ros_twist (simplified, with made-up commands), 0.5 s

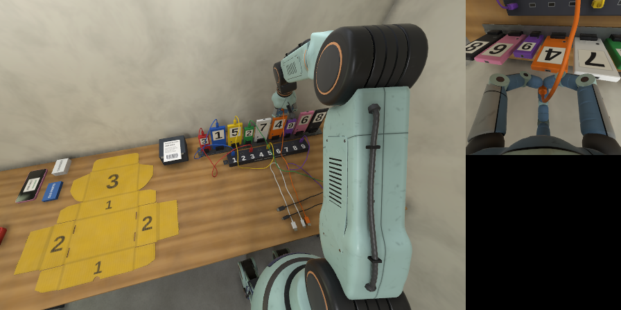R 598 -176 964, 25 -26 -93, 53 84 -9, 5, tips 0 -10 131, 8 4 130, -11 6 132. Base. Camera 43 193 1509, 56 -14 -82, -24 -97 0

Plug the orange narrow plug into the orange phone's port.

twist: {linear: {x: 0.001, y: 0.003, z: 0.012}, angular: {x: 0.49, y: 0.50, z: 0.04}}
gripper: {position: 0.000}
thumb: {thumb_x: 0.000, thumb_y: -0.002, thumb_z: 0.002}
index: {index_x: 0.000, index_y: 0.000, index_z: 0.000}
middle: {middle_x: 0.000, middle_y: 0.000, middle_z: 0.000}
cmd_vel: {linear: {x: 0.000, y: 0.000}, angular: {z: 0.000}}
